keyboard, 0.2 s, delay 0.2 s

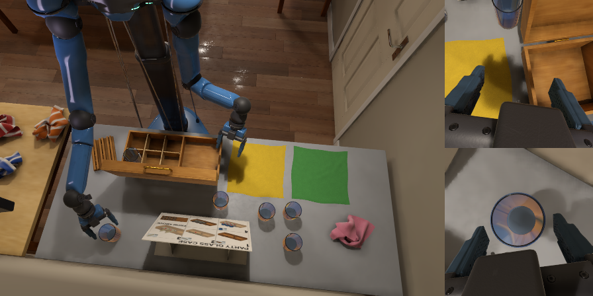R -518 1340 179, 29 87 -40, -82 0 -58, 94. L 29 1239 517, -23 82 -53, -91 1 41, 94. Base. Camera 2255, 0 92 39, 100 0 0

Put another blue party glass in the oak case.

R> d3 f3 s3
